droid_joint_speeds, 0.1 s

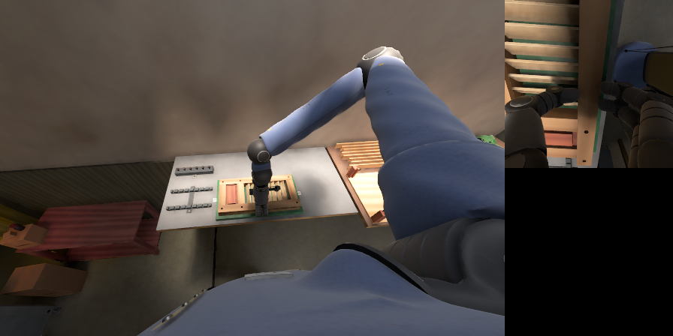R joints 93 34 -127 130 -61 -20 10, 496 -162 65, 1 -1 -100, -98 17 -1, 29, tips 0 -26 159, 15 25 160, -15 25 160. Torso joints 925. Base. Head -15 50. Camera 131 -26 836, 61 -16 -77, -26 -97 0

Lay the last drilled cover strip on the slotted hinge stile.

[-0.06, -0.02, -0.02, -0.01, 0.02, -0.10, 0.00, 0.91, 0.000, 0.000, 0.000, 0.000, 0.000, 0.000, 0.000, 0.000, 0.000, 0.000, 0.000, 0.000, 0.00, 0.00, 0.00]
